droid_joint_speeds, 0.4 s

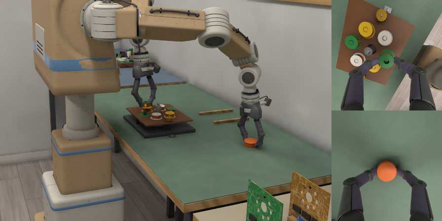R joints 92 20 -127 60 -51 13 -138, 522 -294 16, 13 1 -99, 9 -100 0, 40, tips 0 -29 145, 0 28 146. L joints 104 -8 -107 117 -63 -4 -122, 249 4 98, 6 -13 -99, -91 -42 0, 30, tips 0 23 146, 0 -24 146. Torso joints 558. Base. Camera -310 -1436 543, 39 87 -30, 92 -40 3

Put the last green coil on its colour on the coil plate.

[0.00, 0.00, 0.00, 0.00, 0.00, 0.00, 0.00, 0.80, 0.000, 0.000, 0.000, 0.000, 0.000, 0.000, -0.10, -0.03, -0.09, -0.03, 0.03, -0.11, -0.02, 0.88, 0.000, 0.000, 0.000, 0.000, 0.000, 0.000, 0.000, 0.000, 0.000, 0.000]
